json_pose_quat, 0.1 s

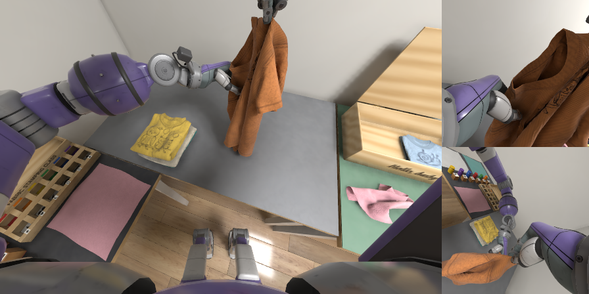R 436 -82 462, 34 -3 -94, 9 100 0, 0, tips 12 45 124, 22 50 126, 3 47 124, -13 47 122. L 472 -68 267, -36 -80 -48, -91 41 -1, 0, tips 15 -36 125, 21 -51 126, 3 -50 126, -12 -47 121. Base. Head 0 62. Camera 126 0 570, 47 0 -88, 0 -100 0
{"right": {"position": [0.436, -0.082, 0.462], "rotation": [0.173, 0.043, 0.984, -0.007], "gripper": 0.000, "thumb": [0.012, 0.045, 0.124], "index": [0.022, 0.050, 0.126], "middle": [0.003, 0.047, 0.124], "ring": [-0.013, 0.047, 0.122]}, "left": {"position": [0.472, -0.068, 0.267], "rotation": [0.424, 0.464, -0.726, 0.279], "gripper": 0.000, "thumb": [0.015, -0.036, 0.125], "index": [0.021, -0.051, 0.126], "middle": [0.003, -0.050, 0.126], "ring": [-0.012, -0.047, 0.121]}, "base": [0.000, 0.000, 0.000], "head": [-0.001, 1.083]}

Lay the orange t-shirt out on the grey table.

{"right": {"position": [0.435, -0.084, 0.461], "rotation": [0.171, 0.035, 0.985, -0.010], "thumb": [0.019, 0.075, 0.107], "index": [0.018, 0.029, 0.116], "middle": [0.005, 0.039, 0.120]}, "left": {"position": [0.482, -0.067, 0.271], "rotation": [0.402, 0.455, -0.747, 0.271], "thumb": [0.019, -0.073, 0.107], "index": [0.019, -0.029, 0.115], "middle": [0.005, -0.038, 0.119], "ring": [-0.012, -0.048, 0.122]}}
